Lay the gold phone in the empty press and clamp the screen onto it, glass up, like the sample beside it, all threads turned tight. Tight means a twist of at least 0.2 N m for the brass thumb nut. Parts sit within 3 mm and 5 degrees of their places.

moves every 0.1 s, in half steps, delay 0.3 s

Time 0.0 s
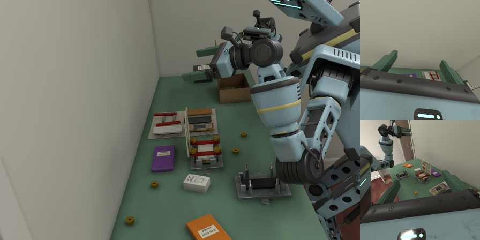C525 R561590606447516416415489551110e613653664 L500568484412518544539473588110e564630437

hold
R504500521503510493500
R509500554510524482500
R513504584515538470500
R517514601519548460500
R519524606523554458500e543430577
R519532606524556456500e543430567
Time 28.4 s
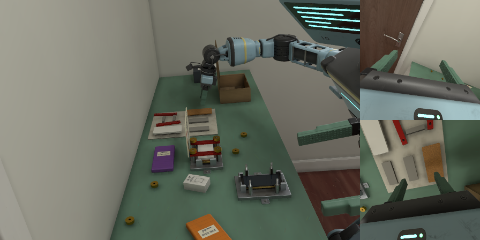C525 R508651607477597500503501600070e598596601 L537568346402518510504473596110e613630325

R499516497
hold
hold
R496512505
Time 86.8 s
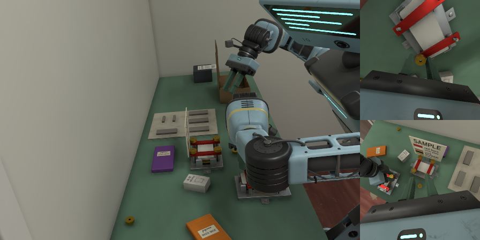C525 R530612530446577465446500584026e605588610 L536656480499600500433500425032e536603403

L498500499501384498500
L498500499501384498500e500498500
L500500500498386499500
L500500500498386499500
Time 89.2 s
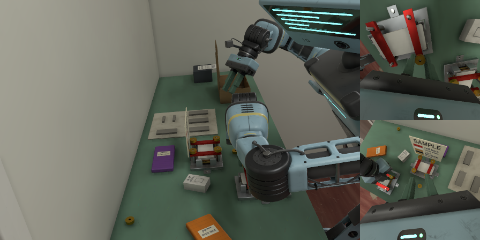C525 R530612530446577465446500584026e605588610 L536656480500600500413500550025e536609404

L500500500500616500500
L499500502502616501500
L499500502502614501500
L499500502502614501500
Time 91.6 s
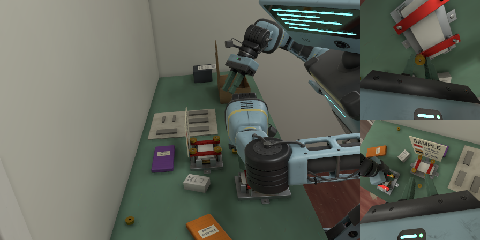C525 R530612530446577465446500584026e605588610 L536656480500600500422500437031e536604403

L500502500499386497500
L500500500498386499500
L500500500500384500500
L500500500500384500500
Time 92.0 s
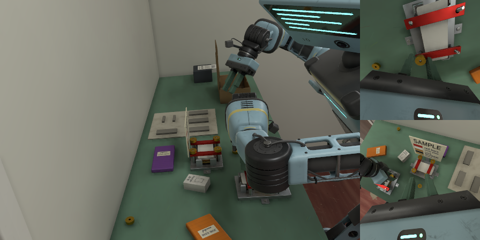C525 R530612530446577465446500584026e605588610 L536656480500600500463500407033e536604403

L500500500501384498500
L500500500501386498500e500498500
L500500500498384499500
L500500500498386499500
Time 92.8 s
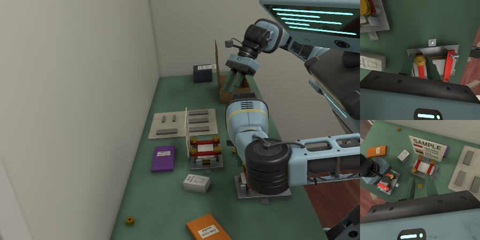C525 R530612530446577465446500584026e605588610 L536656480500600500597500476033e536605404

L500500500498384499500e499498502
L500500500500386500500
L501500498500386500500
L500500500501386498500
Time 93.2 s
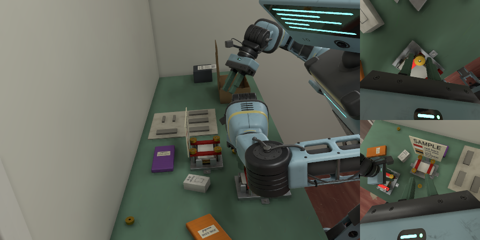C525 R530612530446577465446500584026e605588610 L536656480500600500582500557033e536607404

L500500500499384497500
L500500500498384499500
L500500500498386499500
L500500500500384500500
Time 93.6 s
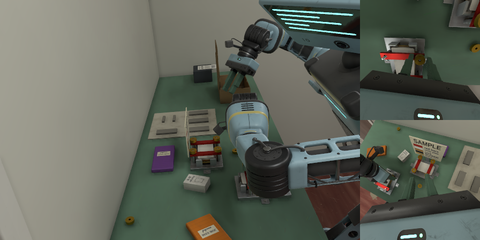C525 R530612530446577465446500584026e605588610 L536656480500600500500500600033e536608403

L500500500501384498500e500500500
L500500500501406498500
L500500500500452500500
hold
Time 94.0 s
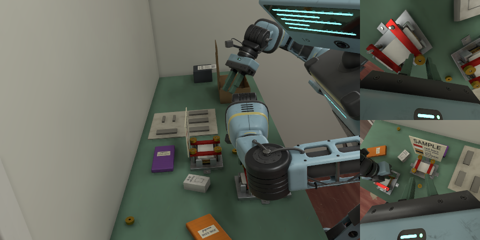C525 R530612530446577465446500584026e605588610 L536656480500600500432500573033e536609404

hold
hold
L500500500500548500488
L500500500500596500500
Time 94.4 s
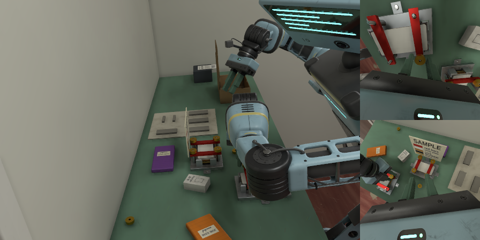C525 R530612530446577465446500584026e605588610 L536656480500600500408500538033e536609403

L500500500500618500500
L500500500499618502500
L500500500501618503494
L500500500502618501500
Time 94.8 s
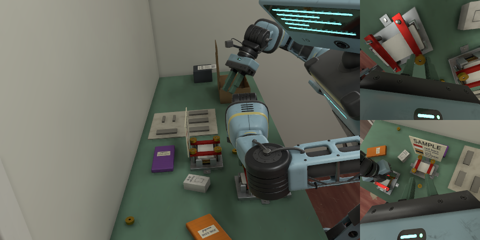C525 R530612530446577465446500584026e605588610 L536656480500600500434500575026e536608403

L499500502502618501500
L499500502502618501500
L499500502502618501500
L499500502502618501500
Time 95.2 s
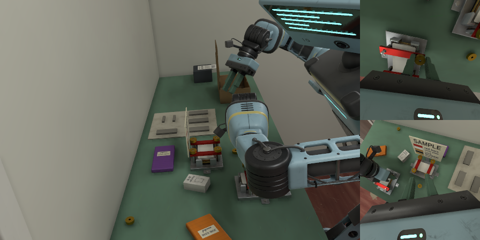C525 R530612530446577465446500584026e605588610 L536656480500600500515500599026e536607403

L499500502502618501500
L499500502502618501500
L501500503502618501500
L501500503502618501500
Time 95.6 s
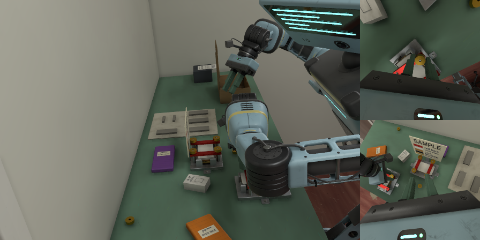C525 R530612530446577465446500584026e605588610 L536656480500600499586500552026e536606403

L501500503502620501500
L501500503502618501500
L501500503502618501500
L501500503502618501500
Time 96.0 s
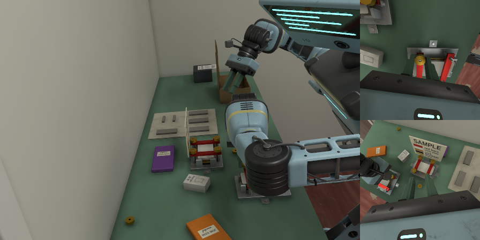C525 R530612530446577465446500584026e605588610 L536656480500600499594500467026e536606403

L501500503502618501500
L501500503502620501500
L502500501502620501500
L502500501502618501500
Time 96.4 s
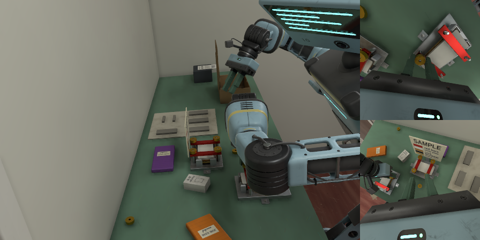C525 R530612530446577465446500584026e605588610 L536656480500600499535499406026e536605403

L502500501502618501500
L502500501502618501500
L502500501500618500500
L502500501500602500510
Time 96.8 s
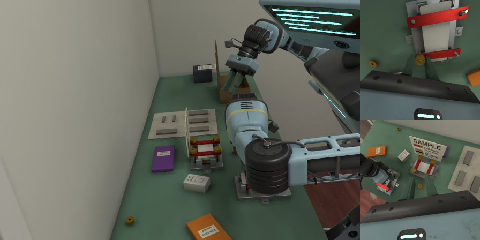C525 R530612530446577465446500584026e605588610 L536656480500600500450500413026e536604403

L502500501500522500506e500492500
L500500500500432500500
L500500500500390500500
L500502500501382498500
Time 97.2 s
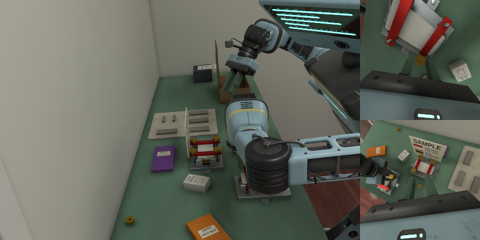C525 R530612530446577465446500584026e605588610 L536656480500600500404500470036e536604403

L500500500499380497500
L498500499498380499500
L500500500500380500500
L500500500500380500500
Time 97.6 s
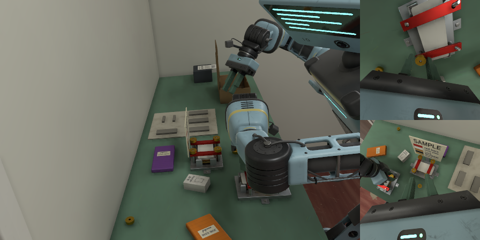C525 R530612530446577465446500584026e605588610 L536656480500600500454500411032e536604403

L500500500501382498500e500498500
L500500500501382498500
L500500500499380497500
L500500500498380499500
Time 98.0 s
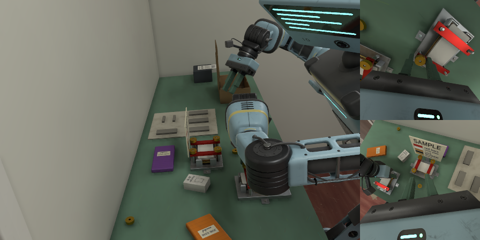C525 R530612530446577465446500584026e605588610 L536656480500600500540500408032e536605403

L500500500500380500500
L500500500500380500500
L500500500501382498500
L500500500501382498500e499496502
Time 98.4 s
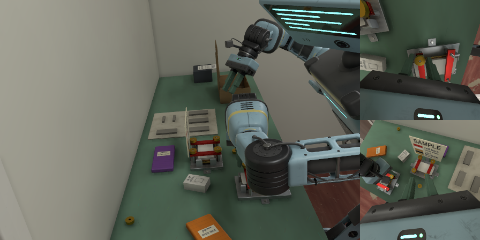C525 R530612530446577465446500584026e605588610 L536656480500600500596500473032e536605404

L500500500498380499500
L500500500498380499500
L500500500501382498500
L501500498501380498500
